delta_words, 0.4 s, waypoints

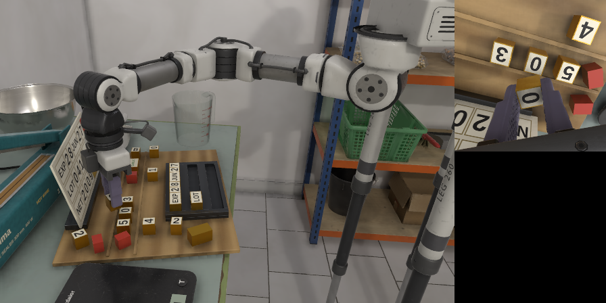R -218 448 625, 0 100 -1, 61 -1 -79, 24. Base. Camera 521, 2 47 88, 100 -3 0

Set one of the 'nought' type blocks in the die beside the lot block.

R right 99 up 8 away 51 ccw 36 close 10 B500500500
